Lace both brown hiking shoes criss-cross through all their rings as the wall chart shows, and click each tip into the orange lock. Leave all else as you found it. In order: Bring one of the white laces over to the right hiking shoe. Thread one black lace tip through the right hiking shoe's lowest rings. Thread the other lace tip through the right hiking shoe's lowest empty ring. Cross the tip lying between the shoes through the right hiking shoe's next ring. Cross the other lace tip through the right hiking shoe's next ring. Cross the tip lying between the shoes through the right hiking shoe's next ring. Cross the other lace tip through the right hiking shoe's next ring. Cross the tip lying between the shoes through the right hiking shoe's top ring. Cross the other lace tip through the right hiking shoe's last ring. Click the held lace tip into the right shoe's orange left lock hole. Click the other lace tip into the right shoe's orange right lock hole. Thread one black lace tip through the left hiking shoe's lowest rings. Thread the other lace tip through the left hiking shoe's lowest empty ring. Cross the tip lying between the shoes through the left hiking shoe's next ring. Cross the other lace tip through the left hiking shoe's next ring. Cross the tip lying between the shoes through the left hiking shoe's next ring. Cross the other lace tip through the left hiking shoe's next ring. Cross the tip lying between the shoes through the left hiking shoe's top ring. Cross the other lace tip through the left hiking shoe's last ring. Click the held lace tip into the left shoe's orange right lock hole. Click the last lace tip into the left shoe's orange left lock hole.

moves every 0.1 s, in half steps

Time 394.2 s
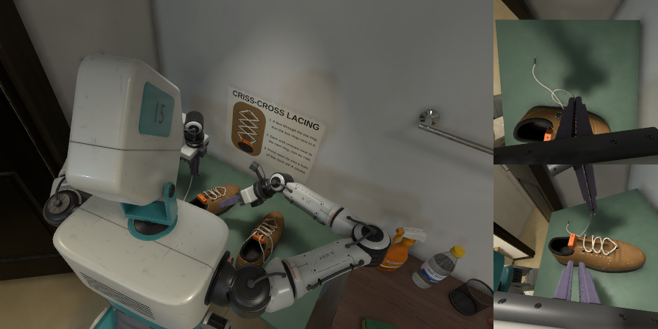C543 R497696404432571519559539571013e589636333 L468695441495599509552495585003e396621424

L558496470500594510500e556500504
L551502454502576509500e551496501
L543506442504552509500
L537506443510528510500
L530506449514510509500
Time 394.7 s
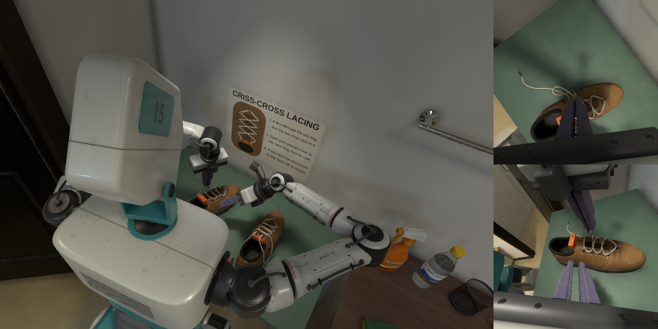C543 R497696404432571519559538571013e589636333 L480696427490598518588500548003e411619424

L520506463511500506500
L511504478507498504500
L504500491
hold
L500500500
hold
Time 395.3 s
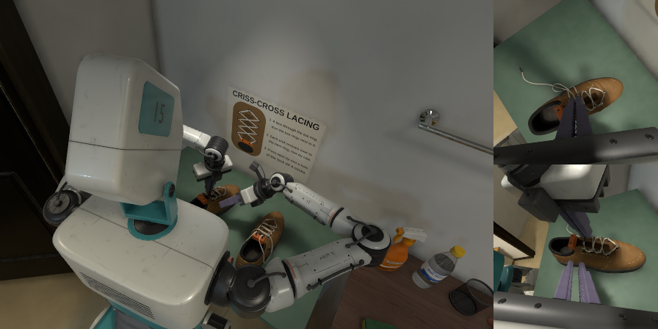C543 R497696404432571519559539571013e589636333 L482697423488597522588500548003e418617423

L500502500502502500500
L500506498503502503500
L503512497503502503500
R500502502 L503516497
R495506505 L501516494498496500500
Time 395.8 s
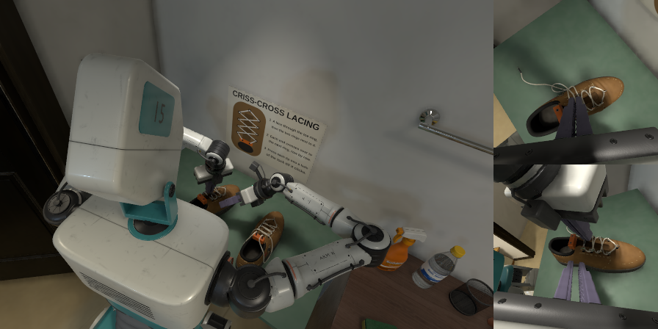C543 R497696404432571519559539571013e589636333 L483699422487596525588500547003e420618422

R490512510 L502514490491488494500
R487518513498502502500 L503512486484480488500
R484520515 L503508486481472486500
R484520517 L503506486481468484500
R484518515500502500500 L503506484481468484500
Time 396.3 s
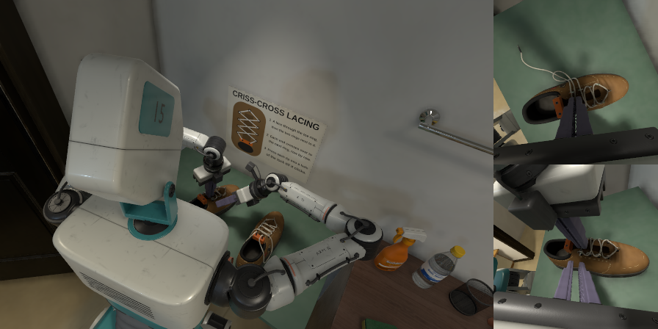C543 R493700408431570518559540570013e586638339 L484702419494599509576499565003e415622425

R484516515 L503506486483472486500
R484510515500502502500 L504504493490482492500
R485508513 L502502498497492497500
R488504510
R492504508500500500488
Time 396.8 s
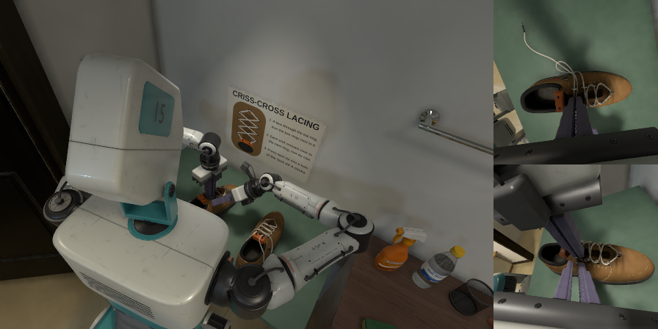C543 R489703412431570519560541569013e584639343 L484703417500600500566500575003e410625426

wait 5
L500500500
hold
hold
L500500500500500500510
L500500500500500500505
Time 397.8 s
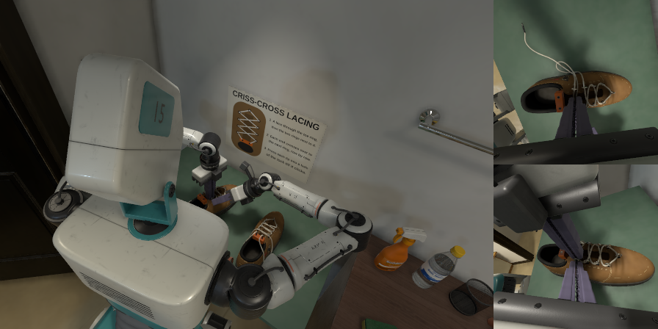C543 R489704412431570519560541569004e583639344 L484703417500600500566500575003e410625426

R500500498
R505500495
R516500485 L500500500500500500505
R526500475 L498500498
R535496469 L498498500
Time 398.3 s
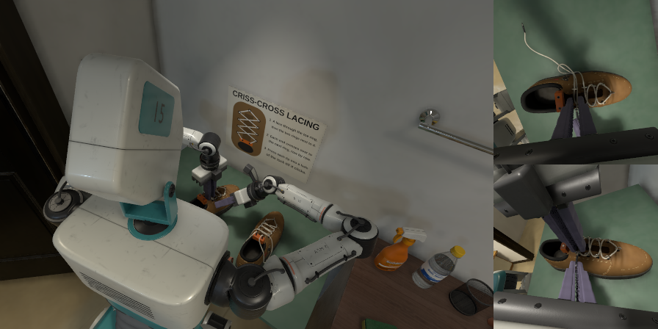C543 R493704408431570519560541569004e586639340 L484703417500600500566500575011e410625426

R541490464 L498490500
R538470467 L492480507498500498500
R530440476502498498500 L482468518495502495500
R515410489512494501500 L464460533490504490500
R498384502522488503500 L449458546485504484500
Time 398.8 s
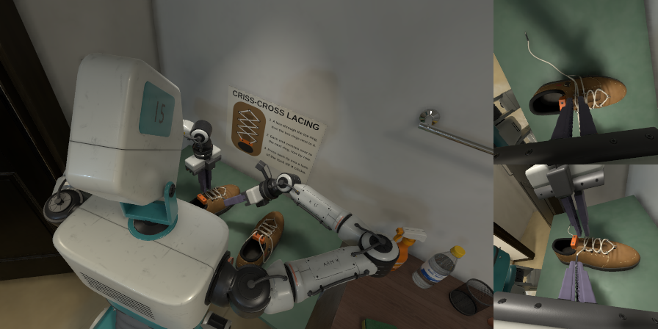C543 R501687402430568522558536573004e591635327 L478695423506600495567500574011e402624426

R485366511530484504500 L441462553483506482500e408512492
R476356517536482504500 L441464553483508482500e419514488
R473354521540482505500 L454470541485506486500e443514490
R473354521540482505500 L470484526490504492500e469508493
R477366520536486504500 L487492513
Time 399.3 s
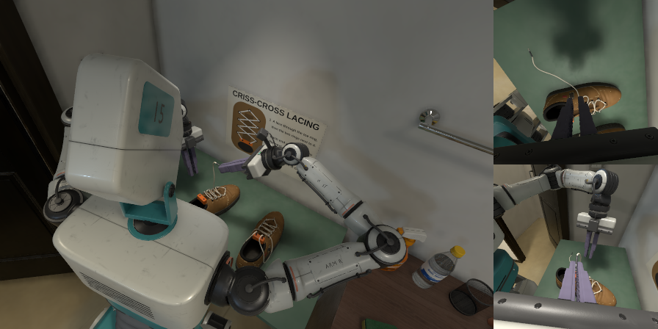C543 R494648407424557532544508590004e590627326 L466687434518597482571500570011e383627423

R482388515526490502500
R486420509514496503500
R490454506
R495478503502500500500
hold
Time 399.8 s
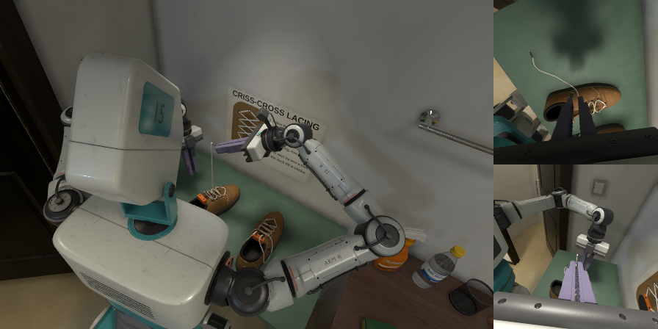C543 R491632409423553535541500591004e587621329 L466687434518597482571500570011e382627423

hold
hold
hold
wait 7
R504516501 L506492491496494491514
R508536500498498500500 L514482481492488482500
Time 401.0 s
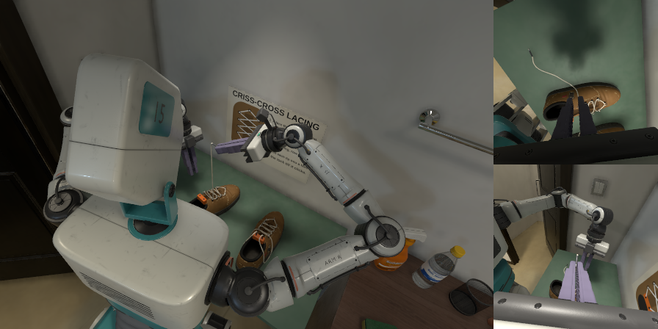C543 R492632409423553535541500591004e588622329 L466687433519596482571500571011e381628423

R513562495498496498500 L524468466486480468500
R518586494499496496500 L535456452479472456500
R520602492499494496500e512534482 L541448445472468451500
R522604493497494495500e512536482 L545444444468468448500
R520596492497494495500e509534488 L547446445466472450500
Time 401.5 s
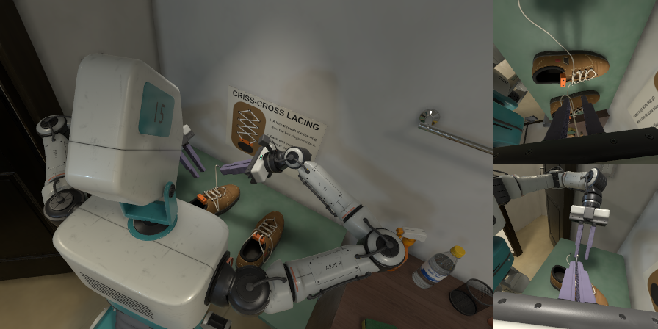C543 R497657407423556530536500593004e591631325 L476674420561575474547492588025e364635416

R516580493e506530489 L548452447467478454500
R511552496498498498500 L550468458475486466500
R507524497 L552486468484492480500
R502510500 L551500474492496490500
R500504500 L547506480497500497500
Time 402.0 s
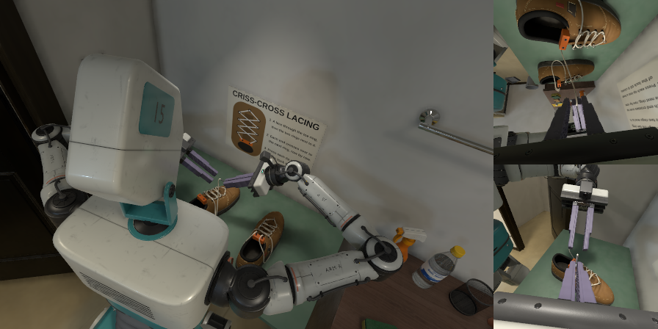C543 R499669406423557528535500594004e591636324 L490667409581550471534500594025e362641415

L536506485e529492519
L522504493500500500474e516488510
L509502496e507494504
hold
hold
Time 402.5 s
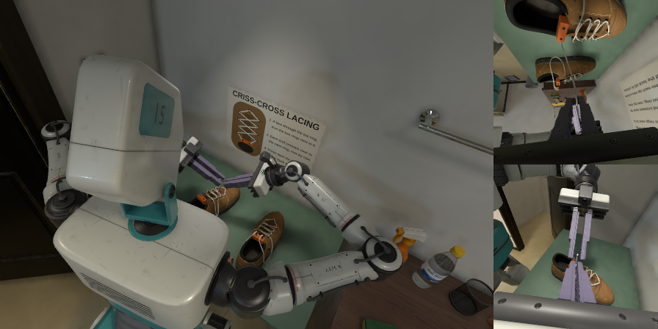C543 R499670406423558528535500594004e591636324 L496669407581550470534500594005e366639418

hold
hold
hold
hold
hold
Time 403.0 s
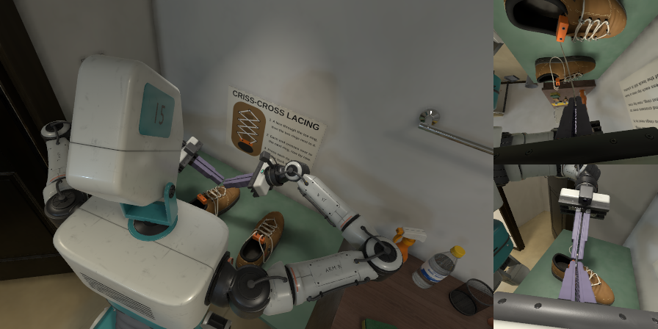C543 R499670406423558528534500594004e591636324 L496668407581550470534500594003e366639418

hold
hold
R502500500500500500510
hold
hold
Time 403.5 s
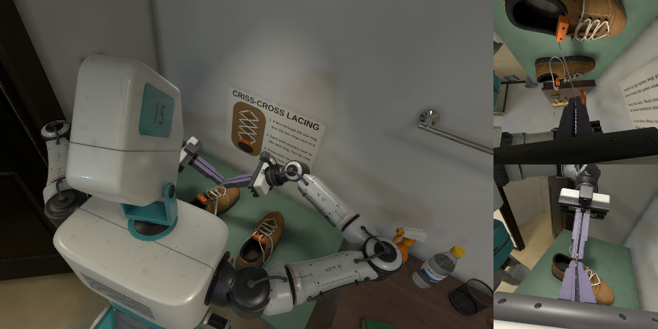C543 R499670406423558528534500594004e591636324 L496668407581550470534500594003e366639418

hold
hold
R504498499
R511496494
R521492486499498496500 L498502502499498504500
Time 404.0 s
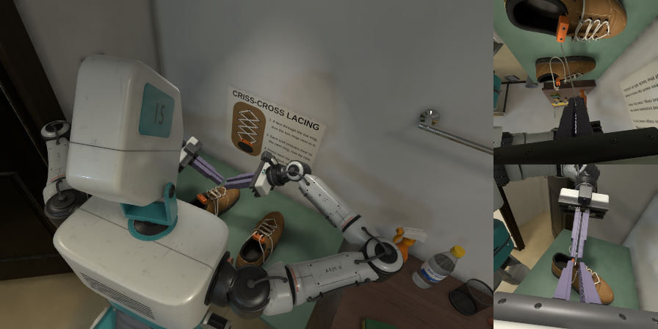C543 R501669406423558528534500594014e592636323 L495669407581550470535500594003e366639418

R531490478498496489500 L496504501495496511500
R538492459495490474500 L487508501487490530500
R541498442492484459500 L479514504479482549500
R543502434488480450500 L472520504477474560500
R542504431485476448500 L468522505477468567500
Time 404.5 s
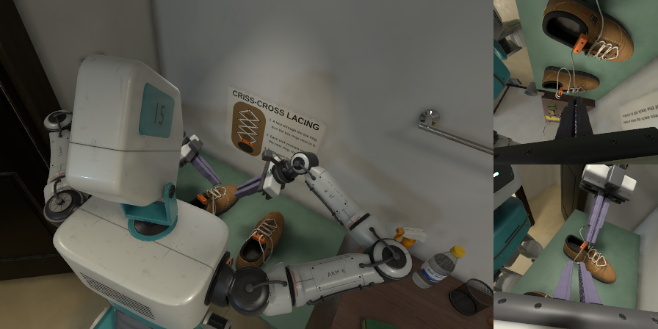C543 R511668393440578517523497597014e591629320 L491672408565571471518523596003e373629420

R532502446487480458500 L468522507481464569500
R520502465491488474500 L470520506485460570500
R510502482495492487500 L472520504491458570500
L472522504495456569500e596432492
L472522506500454566500
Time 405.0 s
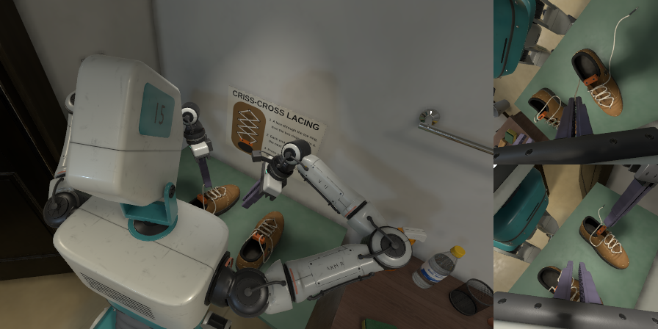C543 R516668385458591505512500599014e589623323 L483678409518595476462529588003e395610420

L474522505505456562500
L481528504509464553500
L485534503508472541500
L491542502505484524500
L496546499
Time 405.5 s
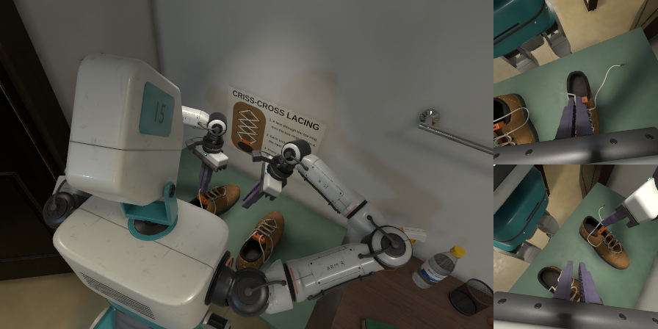C543 R516668385458591505512501599014e589623323 L478686410482596481430500571003e417605417

L500536500502498500500
L500522500
L500512500
L500504500
hold
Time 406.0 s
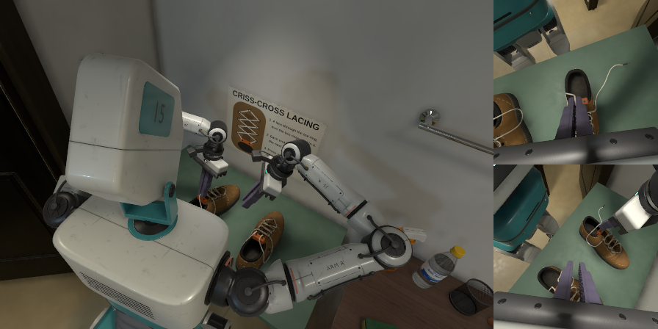C543 R516668385458590505512500599014e589623323 L478692410482597482429500571003e418607418

hold
L500500498
L501502494
L501504494
L501508496
L500512498
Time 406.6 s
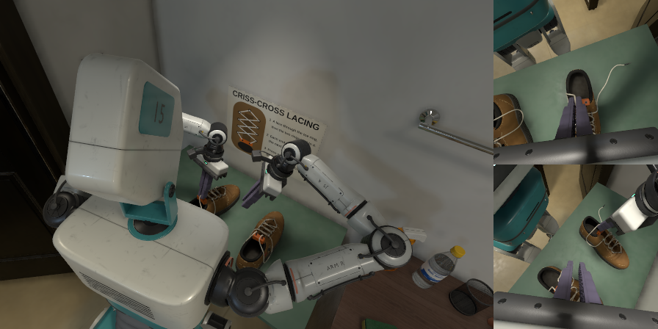C543 R516668385458590505512500599014e589623323 L478693409482597482429500571003e418607419

L500512500
L500514500
L500516500
L500518500
L500522500
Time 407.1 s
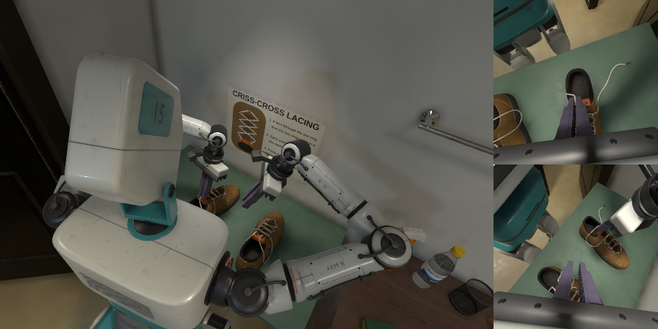C543 R516668385458591505512500599014e589623323 L478695409482597482429500571003e418609419

L500516500
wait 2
L500508500
L500502500
L500498500
L500494500
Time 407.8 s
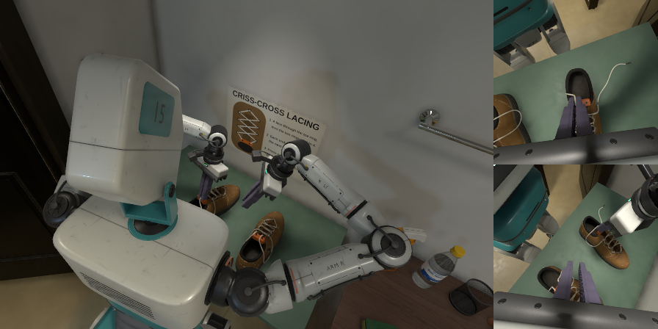C543 R516668385458590505512501599014e589623323 L478696409481597482429500571003e418609419

L500492500
hold
hold
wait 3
L500496500
hold
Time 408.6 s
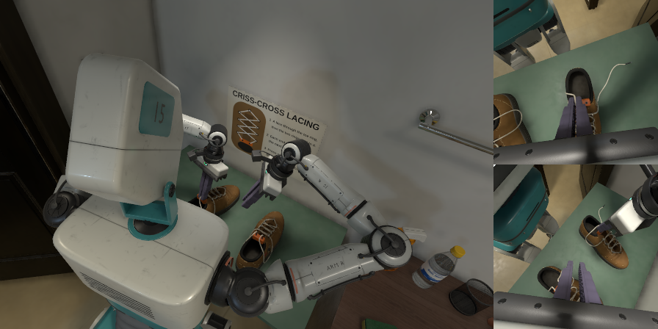C543 R516668385458590505512500599014e589623323 L478695410482597482429500571003e418608419

hold
hold
L500502500
L500504500500502500510
L500504500500502500508
L500500500500500500500
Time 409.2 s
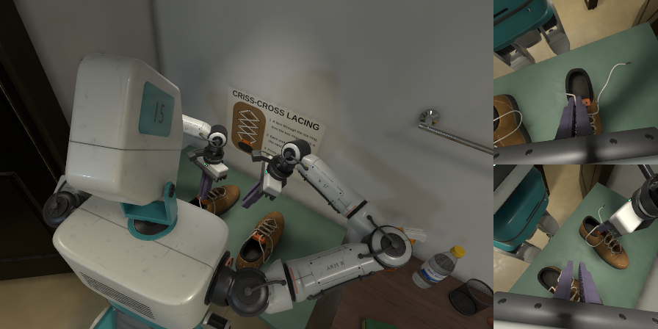C543 R516668385458590505512500599014e589623323 L478695409481597482430500571003e418609419

hold
hold
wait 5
L500502500
hold
L500502500
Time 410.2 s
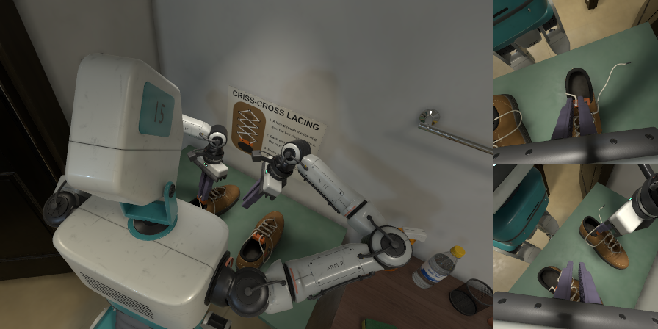C543 R516668385458590505512500599014e589623323 L478695409481597482430500571011e418609419

hold
hold
L502490502
L502478502500500500514e497486493
L499464506502496500500e492478490
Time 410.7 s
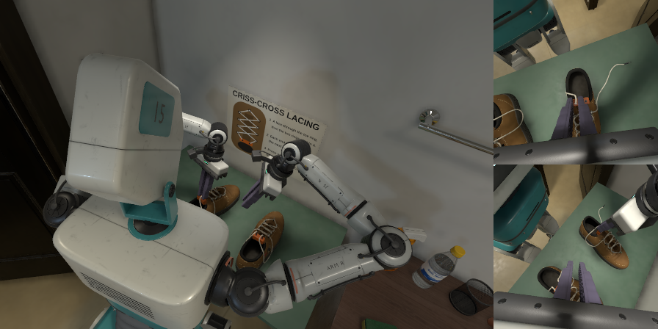C543 R516668385458590505512500599014e589623323 L478692410481597482429500571011e418608419

R500500500502498498500 L487458513504488501500e480474489
R497498505511486498500 L453468527508466502500
R492496510519470498500 L418490537516444503500
R486494517532448495500 L392516544520426502500
R483492523546428494500e498504510 L381540546520414502500e373500489
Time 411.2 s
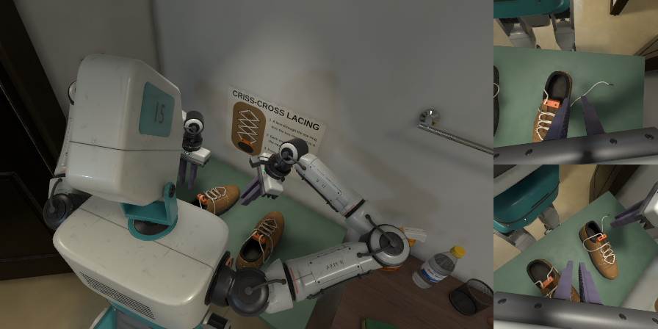C543 R514667387458590509489485598014e589624325 L462688418487598486407492537025e399601416

R480490526553418491500 L382564542520410500500e372538496
R479490528556414488500 L389580537518408500500e369580502
R479490528557414484500 L394590534517408498500e370606494
R479490528555414481500 L399592533515410497500e380604476
R478490528556414479500 L410586525513420497500e401590464
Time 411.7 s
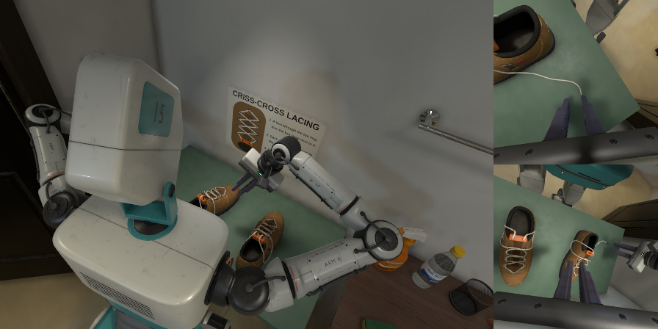C543 R508664395458588522418452532014e588626329 L429713429498600496417496445025e363622413

R479490528556416477500 L428578521509436496500e428574464
R480490526557416476500 L456560513507460497500e462550477
R480490526557416472500 L480540506504482501500e487528493
R482490527555420471500 L495520503
R482490525549428472500 L500506502500500500500
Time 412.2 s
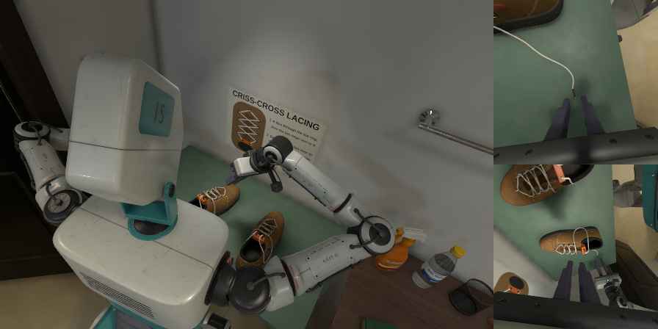C543 R503662403457584535419482444014e587629334 L420725431500600500434500425025e353634408

R486494519538446478500 L500502500
R491496512526466485500
R497498505512484492500
hold
hold
hold
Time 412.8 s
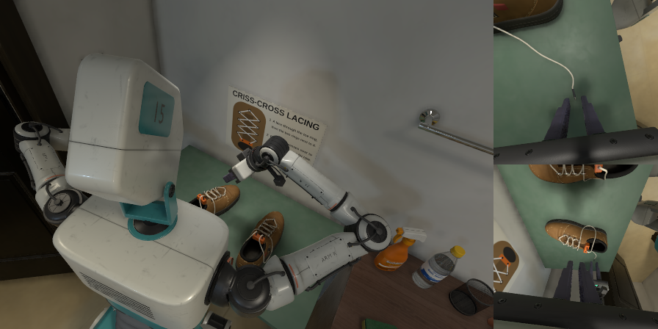C543 R501661405458582538433500426014e586630336 L420725431500600500434500425025e353634408

L502504498500494500500
L502512498500490500500
L500514498500488500500
L500512498500490500500
L502508498500494500500
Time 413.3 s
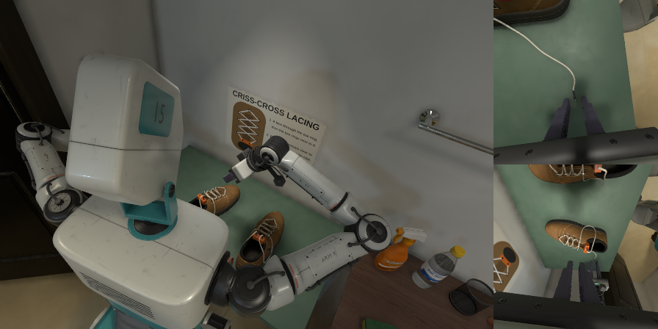C543 R501661405458582538433500426014e586630336 L421728431500600500440500420025e354635408

hold
hold
L500502500500500500475
hold
hold
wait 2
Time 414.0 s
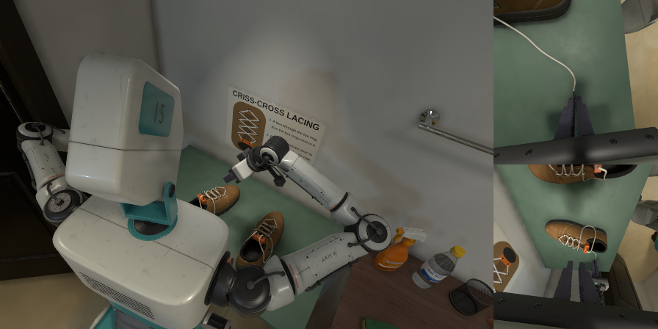C543 R501661405458582538433500426014e586630336 L421728431500600499441499420003e354635409

hold
hold
hold
R488502516501494504512 L502484500
R474504535504486509500 L504460501500498498500
R451506563507474514500 L516426503497496493500
